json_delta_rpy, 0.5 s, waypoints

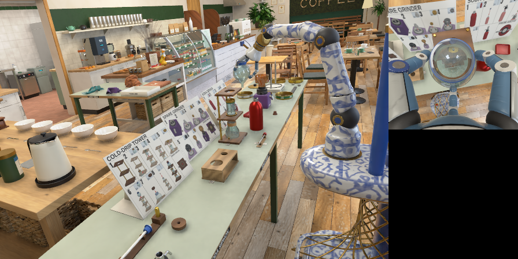R 579 -244 1241, 61 -11 -78, -54 -78 -31, 92, tips 0 -55 146, 46 26 146, -47 27 146. Base. Camera 84 1285 1535, 46 -81 -36, -89 -45 -12

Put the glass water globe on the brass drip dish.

{"arm": {"position": {"x": 74.9, "y": -16.3, "z": -6.3}, "rotation": {"roll": -0.1, "pitch": -1.3, "yaw": 0.0}, "grip": 0.54, "thumb": {"thumb_x": 0.0, "thumb_y": 18.2, "thumb_z": -2.0}, "index": {"index_x": -24.2, "index_y": -15.7, "index_z": -5.0}, "middle": {"middle_x": 24.9, "middle_y": -13.6, "middle_z": -4.2}}}
